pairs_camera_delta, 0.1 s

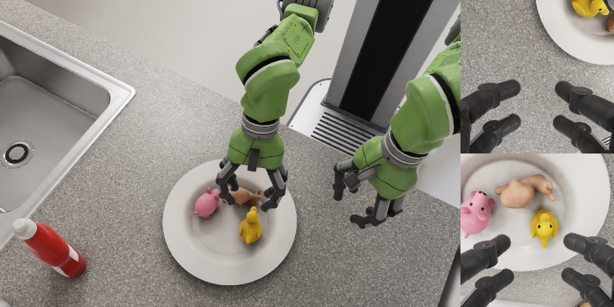R 36 77 771, -7 77 63, 98 17 -10, 47, tips 18 -31 147, 18 32 147, -18 31 147, -18 -31 147. L 212 82 709, -18 57 81, -48 -76 43, 30, tips 19 23 146, 18 -23 147, -18 -23 147, -18 24 147. Camera 827, -1 -48 -88

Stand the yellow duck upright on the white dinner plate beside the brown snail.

R: position x=-3 y=-47 z=-15 rotation rx=+0.7 ry=+0.3 rz=-0.2 grip=+1 thumb thumb_x=+0 thumb_y=-1 thumb_z=+0 index index_x=+0 index_y=+0 index_z=+0 middle middle_x=+0 middle_y=+1 middle_z=+0 ring ring_x=+0 ring_y=+0 ring_z=+0 | L: position x=+0 y=+0 z=+0 rotation rx=-0.1 ry=+0.0 rz=+0.0 grip=+1 thumb thumb_x=+0 thumb_y=+0 thumb_z=+0 index index_x=+0 index_y=+0 index_z=+0 middle middle_x=+0 middle_y=-1 middle_z=+0 ring ring_x=+0 ring_y=+0 ring_z=+0
